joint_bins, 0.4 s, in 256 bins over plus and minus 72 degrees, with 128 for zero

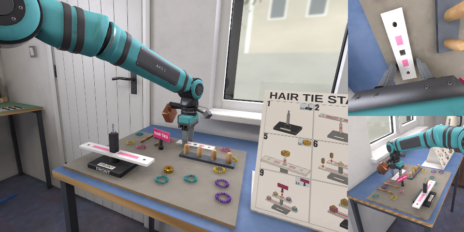R joints 24 25 86 0 69 -110, 811 -336 781, 0 0 -100, -100 7 0, 54. Camera 124 -531 1059, 91 35 -23, 36 -93 3

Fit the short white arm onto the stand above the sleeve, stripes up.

128 128 128 128 128 128 9
